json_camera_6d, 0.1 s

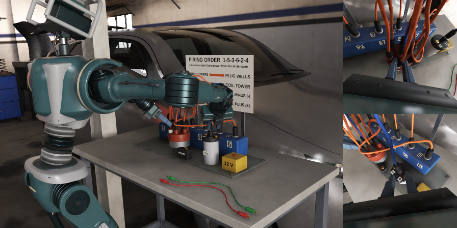R 163 48 1316, -4 55 83, 99 -8 10, 27. L -12 40 1478, 72 62 29, 21 20 -96, 15. Base. Camera 1330, -5 -98 -22
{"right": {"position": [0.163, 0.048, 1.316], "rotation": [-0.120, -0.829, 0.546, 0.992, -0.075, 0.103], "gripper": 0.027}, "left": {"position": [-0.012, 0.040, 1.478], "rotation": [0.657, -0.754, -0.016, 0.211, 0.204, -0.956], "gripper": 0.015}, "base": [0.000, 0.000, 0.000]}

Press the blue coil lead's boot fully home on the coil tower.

{"right": {"position": [0.161, 0.048, 1.334], "rotation": [-0.118, -0.828, 0.547, 0.992, -0.073, 0.103], "gripper": 0.027}, "left": {"position": [-0.011, 0.053, 1.481], "rotation": [0.666, -0.746, -0.012, 0.209, 0.202, -0.957], "gripper": 0.000}, "base": [0.000, 0.000, 0.000]}
